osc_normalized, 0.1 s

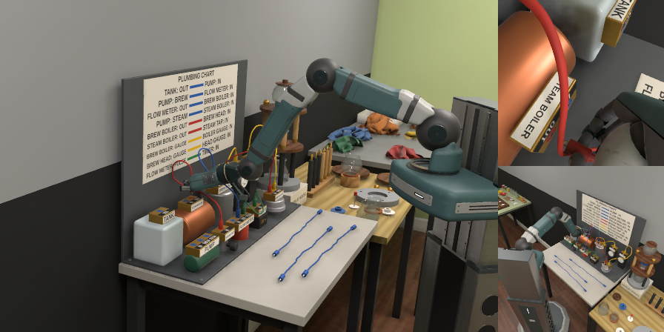R 647 -435 175, 25 -88 -40, 95 29 -5, 1, tips 19 35 106, 19 58 108, 7 45 63. Base. Camera 965 1376 777, -26 -93 -27, -97 25 6

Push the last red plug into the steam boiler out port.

[-0.001, 0.005, -0.012, -0.012, -0.015, -0.001, 1.00, 0.000, 0.006, -0.006, 0.000, -0.013, -0.006, 0.000, 0.000, 0.000, 0.000, 0.000, 0.000]
